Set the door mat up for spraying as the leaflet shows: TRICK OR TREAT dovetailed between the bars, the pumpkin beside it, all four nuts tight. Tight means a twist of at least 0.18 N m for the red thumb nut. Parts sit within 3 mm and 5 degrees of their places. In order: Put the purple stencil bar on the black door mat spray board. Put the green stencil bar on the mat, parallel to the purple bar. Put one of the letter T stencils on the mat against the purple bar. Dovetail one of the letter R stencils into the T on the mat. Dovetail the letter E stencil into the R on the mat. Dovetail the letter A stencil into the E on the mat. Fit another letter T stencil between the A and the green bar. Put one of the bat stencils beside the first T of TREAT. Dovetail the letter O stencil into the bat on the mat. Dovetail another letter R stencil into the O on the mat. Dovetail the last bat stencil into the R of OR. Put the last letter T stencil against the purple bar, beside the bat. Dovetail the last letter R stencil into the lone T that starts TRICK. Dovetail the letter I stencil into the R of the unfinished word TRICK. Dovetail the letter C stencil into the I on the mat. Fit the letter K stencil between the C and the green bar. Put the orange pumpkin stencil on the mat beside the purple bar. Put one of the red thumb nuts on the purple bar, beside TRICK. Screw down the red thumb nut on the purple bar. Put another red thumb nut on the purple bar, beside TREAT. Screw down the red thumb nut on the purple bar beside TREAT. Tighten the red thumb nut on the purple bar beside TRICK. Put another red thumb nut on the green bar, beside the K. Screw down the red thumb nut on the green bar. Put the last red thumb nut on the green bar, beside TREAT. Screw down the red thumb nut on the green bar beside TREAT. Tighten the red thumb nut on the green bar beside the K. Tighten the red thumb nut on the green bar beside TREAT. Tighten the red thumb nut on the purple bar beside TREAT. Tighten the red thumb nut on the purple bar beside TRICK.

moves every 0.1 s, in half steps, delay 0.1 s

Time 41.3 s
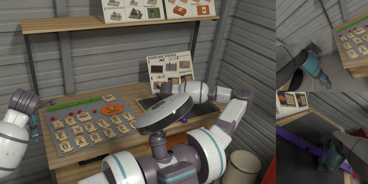C532 R576749596498600507590499543014t526534633i527582635m509556579e657681537 L389677447500600500566500425119t521514652i530370654m506370654e379700348

Rt500499500i500501500
R500500500t500499500
Rt500495501i500503499
Rt500495501i499504499
Rt500497500i500503500
Rt499500499i499501500m500499506
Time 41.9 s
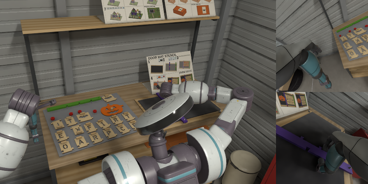C532 R576749596498600507590499543022t526529634i526586635m509556579e657681537 L389677447500600500566500425119t521514652i530370654m506370654e379700348

Rm500500507
R500498500i499500500m500500507
Rm500500507
R500496500m500499506
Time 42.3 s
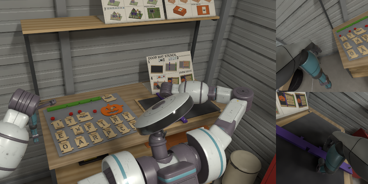C532 R576749596498600507590499543021t525529633i525587635m509555586e657681537 L389677447500600500566500425119t521514652i530370654m506370654e379700347

R500488500m500499505
R498474501
R487460501
R466450502m500500501
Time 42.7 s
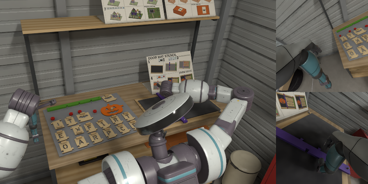C532 R576745596498600507590499543021t525529633i525587635m509554592e657680537 L389677447500600500566500425119t521514652i530370654m506370654e379700348

R445456503500492500500
R431476502501480497500e459476525
R419494505501472497500e449476529
R404500505499470498500e436476534
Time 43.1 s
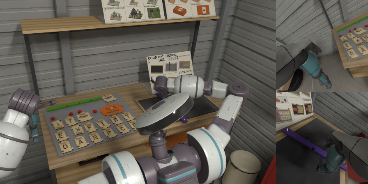C532 R564738597498600508586498552020t525529633i525587635m508554593e650676541 L389677447500600500566500425119t521514652i530370654m506370654e379700347

R394500506500470500500e429482537
R389500507502470499500e426486536
R388502505502472499500e422484534
R388500505500472500500e423488531
